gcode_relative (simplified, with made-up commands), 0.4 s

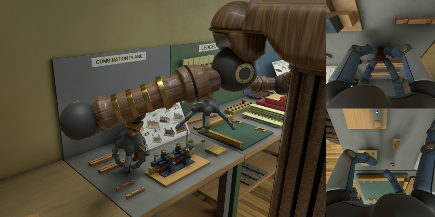R 554 -127 114, 0 0 -100, 79 -62 0, 34, tips 0 -27 163, 145 0 159, 0 27 162, -145 0 158. L 589 317 39, 23 4 -97, -77 62 -16, 32, tips 0 26 178, 27 0 178, 0 -26 178, -26 0 179. Base. Camera -451 874 728, 76 -55 -33, -58 -81 1

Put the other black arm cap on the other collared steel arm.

T1 G91 G1 X0.0 Y0.0 Z0.0 A0.0 B0.0 C0.0 S34.1
T2 G91 G1 X0.0 Y0.0 Z0.0 A0.0 B0.0 C0.0 S45.7
T2 M100 (thumb) 0.0 5.5 1.3
T2 M100 (index) 5.9 0.0 1.2
T2 M100 (middle) 0.0 -6.0 1.2
T2 M100 (ring) -6.7 0.4 0.3
